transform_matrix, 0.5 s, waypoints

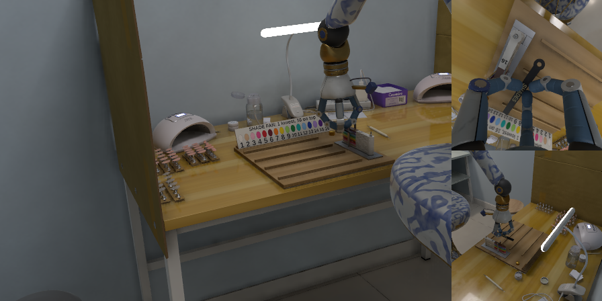R 480 107 78, 1 -8 -100, -10 99 -8, 11, tips 0 -16 133, 11 6 132, -9 6 131. Base. Camera -647 690 477, 92 -22 -33, -26 -96 -8
matrix: -0.995 -0.104 0.007 0.480 -0.104 0.992 -0.077 0.107 0.001 -0.077 -0.997 0.078; gripper: 0.011; thumb: 0.000 -0.016 0.133; index: 0.011 0.006 0.132; middle: -0.009 0.006 0.131
base: 0.000 0.000 0.000

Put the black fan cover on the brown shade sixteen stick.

matrix: -0.995 -0.104 0.002 0.471 -0.103 0.989 -0.104 0.068 0.009 -0.104 -0.995 0.084; gripper: 0.009; thumb: 0.000 -0.015 0.132; index: 0.011 0.006 0.131; middle: -0.009 0.005 0.131
base: 0.001 0.000 0.000
